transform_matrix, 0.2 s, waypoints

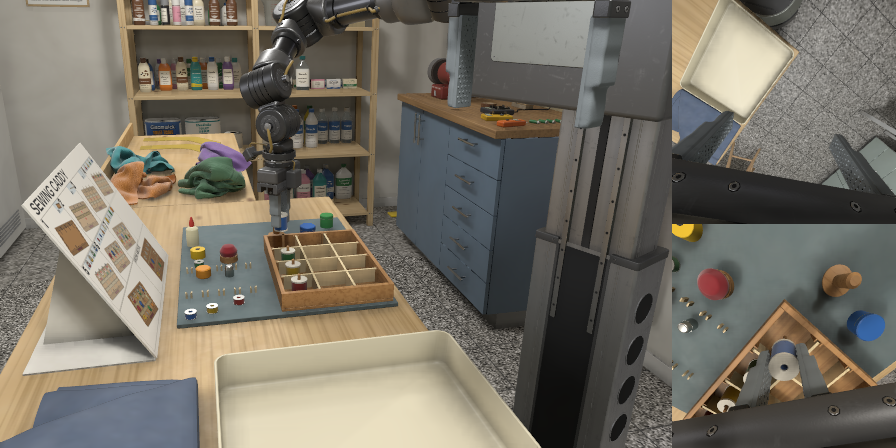R 315 -487 95, 0 -1 -100, -86 -51 0, 28. L 538 245 446, 0 0 -100, 0 100 0, 110. Base. Camera 928 524 505, -57 -75 -34, -80 60 1
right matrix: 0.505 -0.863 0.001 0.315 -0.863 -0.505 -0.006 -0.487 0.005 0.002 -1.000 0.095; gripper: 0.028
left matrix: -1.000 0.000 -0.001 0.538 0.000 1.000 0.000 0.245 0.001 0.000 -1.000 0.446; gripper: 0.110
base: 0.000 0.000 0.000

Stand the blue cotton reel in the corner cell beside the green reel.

right matrix: 0.506 -0.863 0.000 0.312 -0.863 -0.506 -0.003 -0.482 0.002 0.002 -1.000 0.092; gripper: 0.000
left matrix: -1.000 0.000 -0.001 0.538 0.000 1.000 -0.001 0.245 0.001 -0.001 -1.000 0.446
